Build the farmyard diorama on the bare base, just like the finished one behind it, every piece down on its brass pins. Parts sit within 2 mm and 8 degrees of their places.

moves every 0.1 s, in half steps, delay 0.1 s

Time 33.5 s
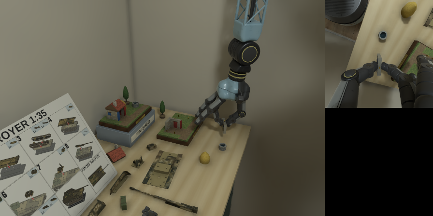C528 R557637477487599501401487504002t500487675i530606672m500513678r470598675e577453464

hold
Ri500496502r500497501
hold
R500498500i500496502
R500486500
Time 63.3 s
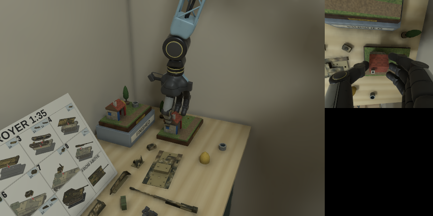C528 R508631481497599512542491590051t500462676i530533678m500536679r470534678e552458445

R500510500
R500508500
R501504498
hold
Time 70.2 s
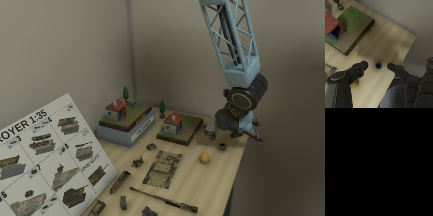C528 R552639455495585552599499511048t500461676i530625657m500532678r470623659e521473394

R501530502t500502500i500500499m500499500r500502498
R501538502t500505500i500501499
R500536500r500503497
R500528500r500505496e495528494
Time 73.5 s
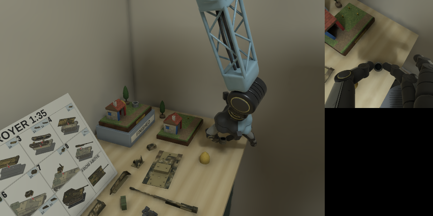C528 R552642456495585552599499511022t500475675i530601673m500520678r470601674e521475395

R498476506500502500500
R486468525500504500500e504468499
R472468548500508500500i500501499m500494498r500501499
R458474565500512500500
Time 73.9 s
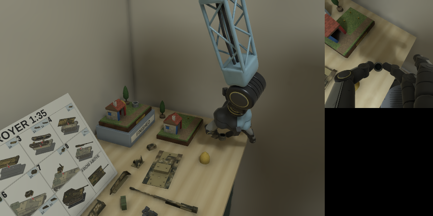C528 R550636459496585552600499509022t500475675i530600674m500520678r470600674e522469395

R452482578500514500500
R451490584500514500500
R449494583500512500500e501512511
R449496583500512500500e497522503
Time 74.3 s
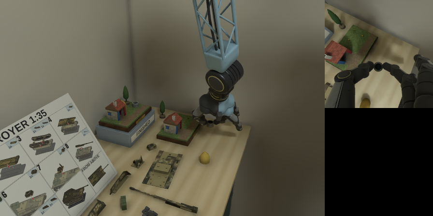C528 R540633476502585552600499499022t500475675i530601673m500520678r470601673e523467399

R449496583500514500500m500493498
R449500583500514500500i500499500
R452504578500512500500m500494498
R462510560502508501500
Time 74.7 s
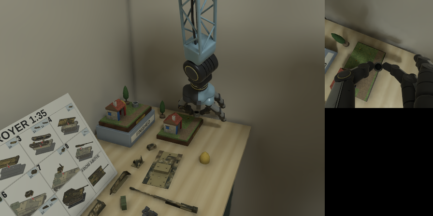C528 R529633494507586551599498489022t500475675i530600673m500520678r470601673e522475401

R476516539502506501500i500501500
R489518518t500505499i500500501m500492498r500499500
R496516505t500504499m500494498
R502512501i500500499r500501500
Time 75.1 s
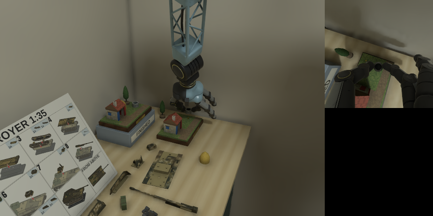C528 R524636501510586551599498485022t500475675i530601674m500520678r470600673e522482401

R502508501i500501499
R500504500t500503499i500503498m500495498r500502499
R500502500r500502499
Ri500503498r500503498
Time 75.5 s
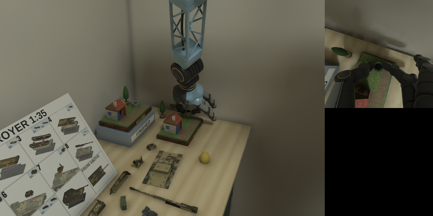C528 R524638501509585551599498485023t500475675i530602673m500520678r470602673e522484401

hold
Rt500504499i500501500m500494498r500501500
Ri500499501r500499501
Ri500498502r500497501
Ri500497501r500498501
R500502500
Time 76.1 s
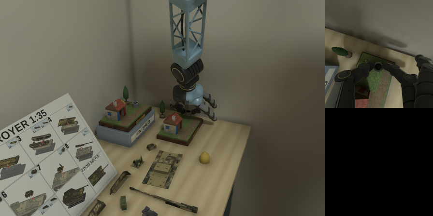C528 R524638501509585551599498485023t500475675i530602673m500520678r470602673e522484401

R502504501498500501500
R501506502495500503500
R501508502
R502508501
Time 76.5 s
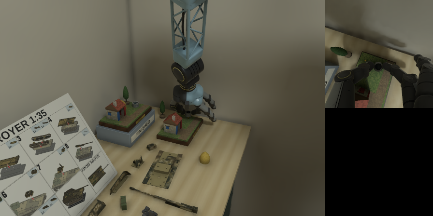C528 R525640502508587549599499485023t500475675i530601673m500520678r470603673e523483404

R501508498
R500506500
R502508501
R502510501
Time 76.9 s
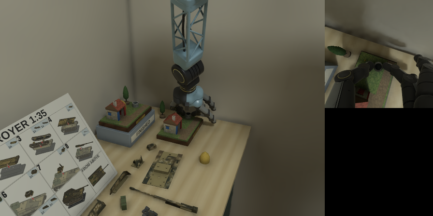C528 R525641502508587549599499485023t500475675i530601673m500520678r470603673e523484405

R500510500
R500508500
R500506500
hold
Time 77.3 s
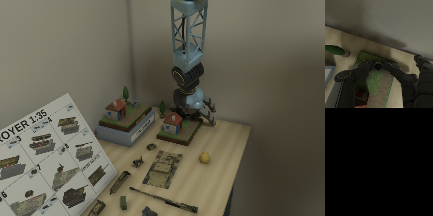C528 R525643502508587549599499485022t500475675i530601673m500520678r470603673e523486405

Rt500504499m500493498r500499500
R500502500498500499500t500505499i500498502m500491498r500497501
Rt500506498i500496502m500490497r500495502
Rt500507498i500495503m500488496r500495502
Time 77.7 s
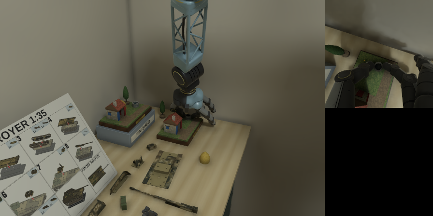C528 R525643502508587549599499485022t500475675i530600674m500520678r470600674e523486405

Rt500505499i500497501m500491497r500497501
Rt500502499i500501499m500497499r500501500
Rt500499500i500504498m500501500r500503499
Rr500503499
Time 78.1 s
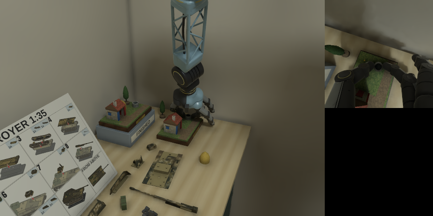C528 R525643502508587549599499485023t500475675i530598674m500521678r470599674e523486406

Rt500498500m500501500
hold
Rt500496501m500503500
Rt500493501i500508496m500507500r500508495
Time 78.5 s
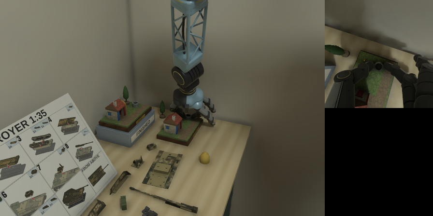C528 R525643502508587549599499485026t500474675i530601673m500523678r470600674e523486405

Rt500491501i500514491m500506500r500516490
Rt500491501i500516489r500516490
R500500500t500492501i500515489m500501500r500513491
R500488500r500510492
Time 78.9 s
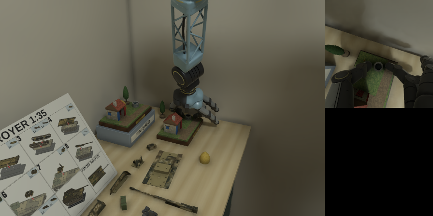C528 R525643502508587549599499485039t500467676i530618662m500529678r470617663e523486406

R500472500t500494501i500506495m500502500r500507494
R495446503500502500500t500499500i500503497
R488428507496504499500t500503500
R461426520490510499500t500504500r500502499
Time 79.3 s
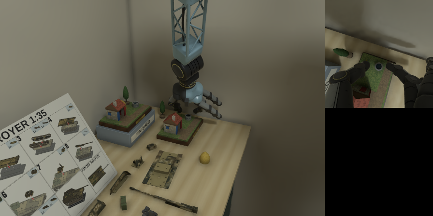C528 R523633502509587548599499484044t500464676i530624657m500530678r470623658e523477404

R436434534485516500500t500504500e506474508
R419454543482520499500
R414472546479522500500
R419492543479522500500
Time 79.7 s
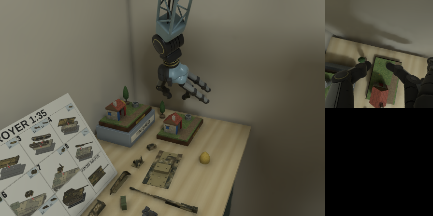C528 R507623510515593535595496470040t500467676i530624657m500531678r470625657e525477408

R428502540481520501500
R453518526487512502500
R480532511
R498530501
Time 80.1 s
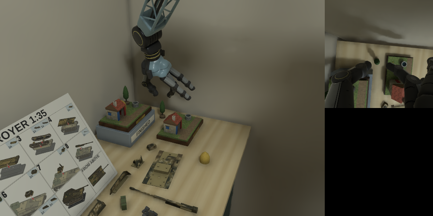C528 R497626516518595524592492461040t500467676i530624657m500531678r470625657e529490418

R502516499501500502500
hold
R502502501
hold
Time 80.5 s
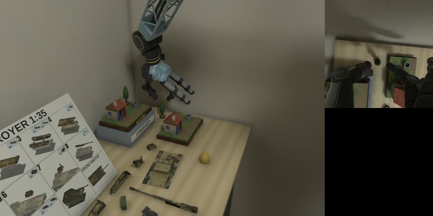C528 R497628515517595524592493461040t500467676i530624657m500531678r470625657e529491418

hold
R502510501t500501500m500499500
R502524501t500503499m500497499
R501540502t500506498i500497503m500491497r500497502
R499550504t500502500i500501500m500498500r500499500
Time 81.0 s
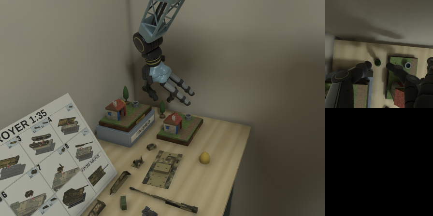C528 R497632516517595524592493461037t500469676i530624657m500529678r470625657e529496419

R499546502t500504499i500498502m500494499r500498502
R500534500t500498501i500501499m500503502r500502498
R501520498m500503501
R500512500
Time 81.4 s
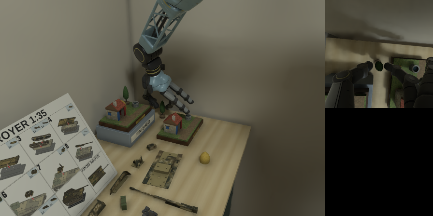C528 R497641516517595524592493461031t500471675i530623658m500525678r470623658e531503421

hold
R502502501
Rt500502500m500498500
Rt500505500m500495500
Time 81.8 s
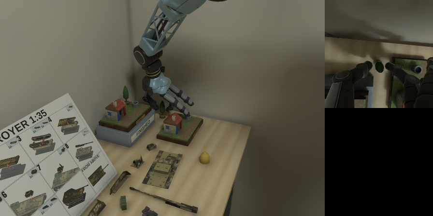C528 R497642516517595525592493461035t500470676i530624657m500528678r470624657e531504421

Rt500505500
Rt500505500m500495500
Rt500505500m500495500
Rt500505500m500495500
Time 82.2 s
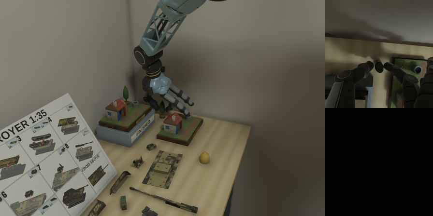C528 R497642516517595525592494461024t500475676i530624657m500522678r470624657e531504421

Rt500503499m500496499r500500501
Rt500511496i500495504m500484493r500498503
R500498500t500518492i500493506m500473487r500493506
R500494500t500518492i500492506m500472487r500492506
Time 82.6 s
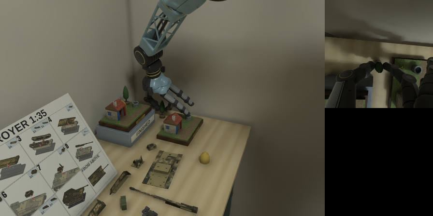C528 R497642516517595524592494461017t500478675i530622659m500519677r470624658e531504421

R500488500t500518493i500492506r500490508
R500480500t500519492i500492506m500470486r500494504
R501472498i500492505r500497502
R501472498i500492505r500499501
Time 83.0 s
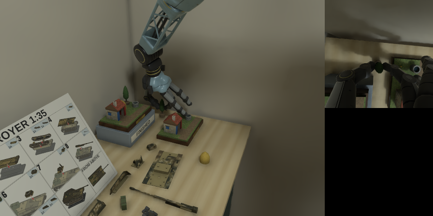C528 R497639516517595525592494461016t500479675i530612667m500518677r470608670e530500420

R500476500i500492505
R502484501i500492505r500502499
Ri500492504
Ri500492504
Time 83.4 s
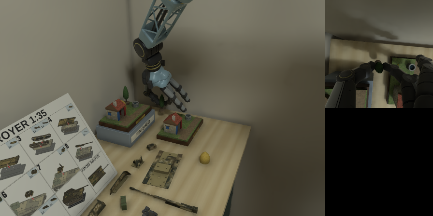C528 R497634516517595525592494461016t500479675i530602673m500518677r470608670e530497420

R500498500
hold
hold
R502490499
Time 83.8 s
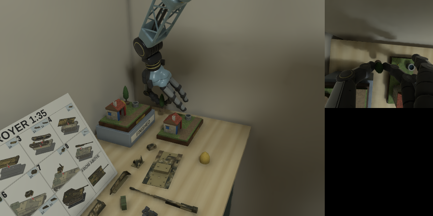C528 R497634516517595524592494461016t500479675i530596676m500518677r470607671e530497420

R505478497
R520466489
R541462481
R562470472
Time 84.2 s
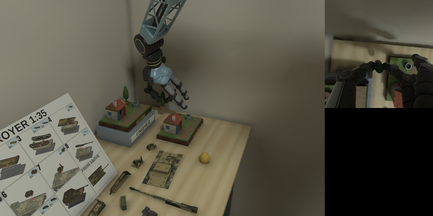C528 R500629514517595525592494461016t500479675i530596676m500518677r470607671e528487417

R574486467
R560502474
R539512482
R519518493
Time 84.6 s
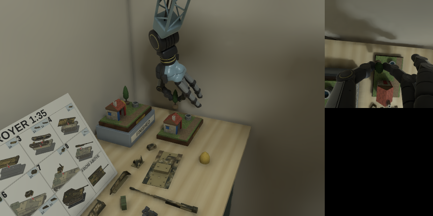C528 R513627508516595525592494461016t500479675i530596676m500518677r470607671e528478415

R505518497
R500512500
R500506500
hold
